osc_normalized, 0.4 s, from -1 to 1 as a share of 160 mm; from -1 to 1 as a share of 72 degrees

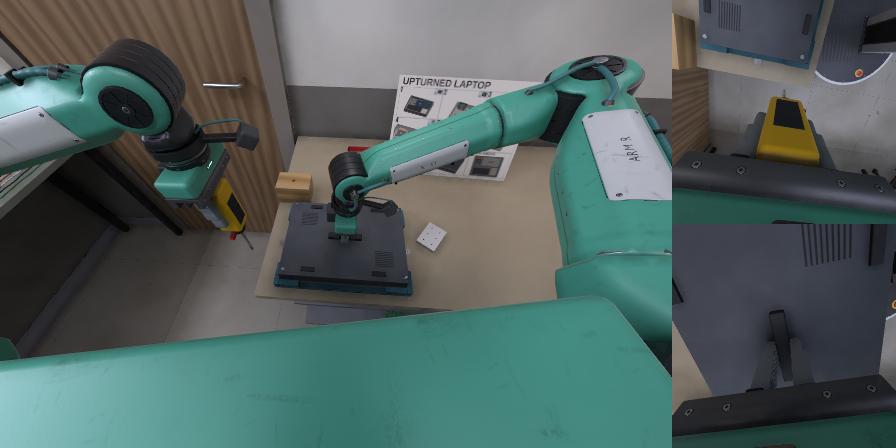R 434 -64 63, 0 0 -100, -98 18 0, 16. L 398 168 245, -1 -3 -100, -99 16 0, 42. Base. Camera 127 -7 569, 56 -6 -82, -10 -99 0

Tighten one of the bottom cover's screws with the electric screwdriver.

[0.000, -0.065, 0.097, -0.002, 0.001, 0.000, 0.44, -0.154, -0.266, -0.054, 0.000, 0.000, 0.000, 0.43, 0.000, 0.000, 0.000]
